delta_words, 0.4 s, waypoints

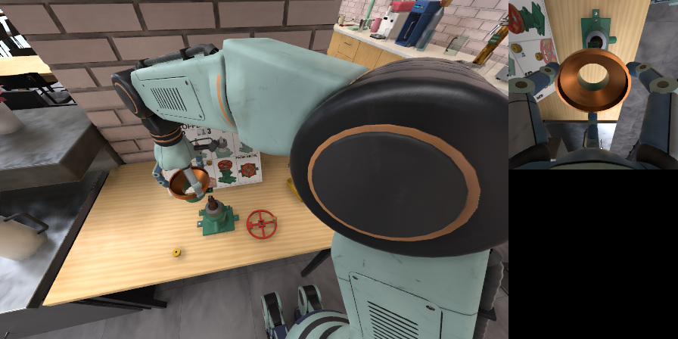R -185 378 298, -1 100 0, -34 0 -94, 105, tips 0 -61 147, 52 29 147, -53 29 147. Base. Camera 638, 0 74 67, 100 0 0

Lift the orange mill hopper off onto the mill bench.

R left 93 down 10 near 1 tipaway 0 close 15t500514500i477489498m524488498 B500500500
